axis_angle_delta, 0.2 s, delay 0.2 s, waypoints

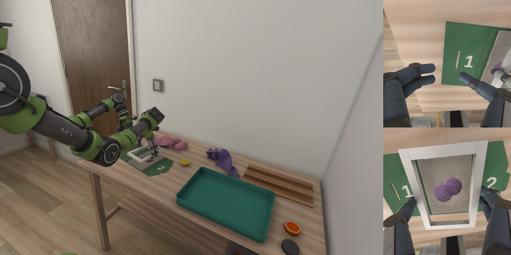R 638 54 823, -1 0 -100, 9 -100 0, 116, tips 0 -67 146, 12 66 147, -12 66 147. L 621 228 832, 0 0 -100, 10 -99 0, 39, tips 0 28 129, 12 -28 130, -12 -28 130. Base. Camera 77 -767 1412, 68 61 -41, 68 -73 6

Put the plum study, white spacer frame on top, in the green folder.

right position: 0.1 -0.2 -3.7; rotation: -0.21 0.06 0.98 0.9; gripper: 10.1; thumb: 0.0 0.8 0.2; index: 0.0 -0.7 0.2; middle: 0.0 -0.6 0.1
left position: 0.0 0.0 0.0; rotation: 0.26 -0.37 0.89 0.5; gripper: 4.0; thumb: 0.0 0.1 0.1; index: 0.0 0.0 0.0; middle: 0.0 0.0 0.0
base: 0.0 0.0 0.0
